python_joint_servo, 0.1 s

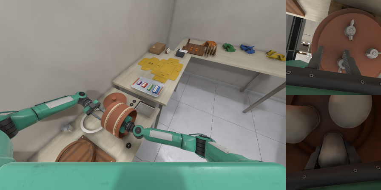R joints 29 15 -80 97 115 19 73, 465 206 167, 51 86 0, -78 47 -41, 49. L joints 56 56 -84 78 140 -85 68, 483 296 147, -47 -77 -43, 87 -49 -7, 45. Torso joints 699. Base. Head 0 48. Camera 134 3 768, 67 0 -75, 0 -100 0
right.servo_j([0.514, 0.257, -1.400, 1.685, 2.000, 0.324, 1.271])
right.gripper.move(0.049)
left.servo_j([0.974, 0.980, -1.471, 1.356, 2.435, -1.488, 1.183])
left.gripper.move(0.045)
torso.move(0.699)
base.move(0.000, 0.000, 0.000)
head.move(0.000, 0.838)

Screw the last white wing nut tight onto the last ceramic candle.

right.servo_j([0.508, 0.255, -1.393, 1.685, 1.983, 0.314, 1.284])
right.gripper.move(0.039)
left.servo_j([0.996, 0.950, -1.467, 1.332, 2.433, -1.502, 1.219])
left.gripper.move(0.046)
